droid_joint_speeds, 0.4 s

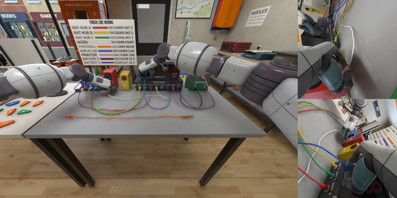R joints 131 24 -88 67 109 -48 -61, 984 29 119, 48 7 -88, 1 100 9, 2, tips 24 42 133, 27 72 136, 9 56 78. L joints 128 52 -97 75 125 -39 -97, 973 313 26, 66 1 -75, -2 100 0, 0, tips 24 -43 134, 27 -74 136, 9 -54 92. Torso joints 278. Base. Head 0 33. Camera 267 0 397, 84 0 -55, 0 -100 0

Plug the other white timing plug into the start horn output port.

[0.00, 0.00, 0.00, 0.00, 0.00, 0.00, 0.00, 1.00, 0.000, 0.000, 0.000, -0.003, 0.004, 0.003, 0.000, 0.000, 0.000, 0.00, 0.00, 0.00, 0.00, 0.00, 0.00, 0.00, 1.00, 0.007, -0.033, -0.020, 0.008, 0.034, -0.022, 0.000, 0.001, -0.013, 0.000, 0.000, 0.000, 0.000, 0.00, 0.00]
